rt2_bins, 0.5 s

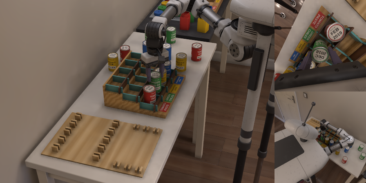R 522 257 120, 0 0 -100, 40 92 0, 53. Base. Camera -316 1442 1056, 51 -64 -57, -80 -60 -3

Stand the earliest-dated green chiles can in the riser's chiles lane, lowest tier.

0 128 128 110 128 128 128 155 128 128 128
